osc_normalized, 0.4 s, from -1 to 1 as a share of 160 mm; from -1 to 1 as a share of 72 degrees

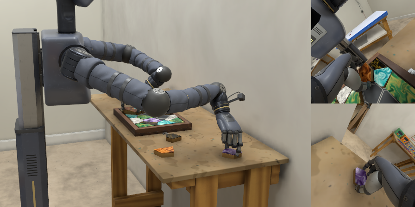R 604 -401 27, 1 0 -100, 14 -99 0, 37, tips 15 12 125, 15 83 126, 7 44 74, -10 40 66, -22 39 59. L 329 106 50, -22 7 -97, 97 -11 -23, 37, tips 15 -11 124, 15 -80 126, 6 -45 64, -10 -42 58, -22 -41 53. Base. Camera -54 -1759 623, 25 93 -28, 97 -26 1

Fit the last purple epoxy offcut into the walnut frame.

[0.001, 0.000, -0.029, 0.001, 0.002, 0.001, 0.30, 0.000, 0.011, -0.006, 0.003, -0.017, -0.003, 0.000, 0.000, 0.000, 0.000, 0.000, 0.000, 0.000, 0.000, 0.000, -0.012, 0.000, -0.054, 0.000, 0.000, 0.000, 0.56, 0.000, 0.000, 0.000, 0.000, 0.000, 0.000, 0.000, 0.000, 0.000, 0.000, 0.000, 0.000, 0.000, 0.000, 0.000, 0.000, 0.000, 0.000]
